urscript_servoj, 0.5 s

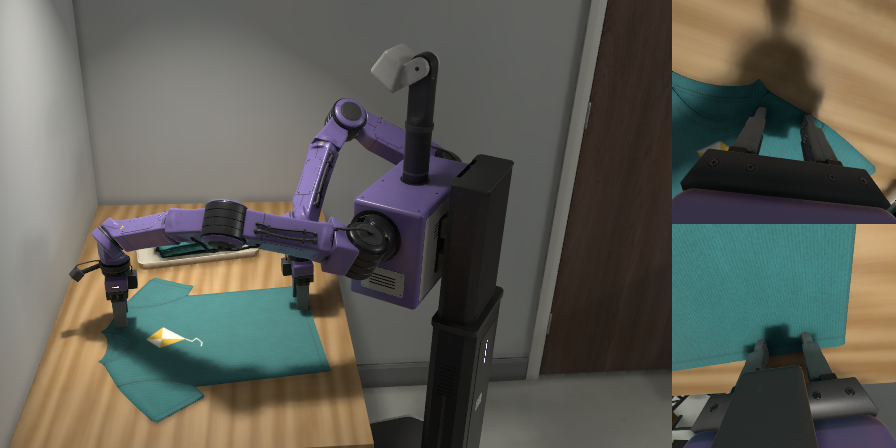R joints 120 -14 67 102 -44 -68 80, 278 137 18, 0 -1 -100, 65 -76 1, 49. L joints 115 38 31 61 -27 -78 -114, 610 418 19, 0 0 -100, 65 -76 0, 49. Torso joints 631. Base. Camera -544 1555 1069, 41 -79 -46, -88 -47 3
servoj([2.1022, -0.2424, 1.1768, 1.7877, -0.7693, -1.1843, 1.3972]) # right
rq_move(123) # right
servoj([2.0111, 0.6692, 0.5390, 1.0707, -0.4687, -1.3687, -1.9883]) # left
rq_move(121) # left
set_torso([0.631])
set_base([0.000, 0.000, 0.0000])

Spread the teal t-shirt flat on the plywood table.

servoj([2.0927, -0.2514, 1.1645, 1.7813, -0.7814, -1.1714, 1.3938]) # right
servoj([1.9920, 0.6641, 0.5410, 1.0606, -0.4697, -1.3556, -1.9962]) # left
set_base([0.000, 0.000, -0.0001])
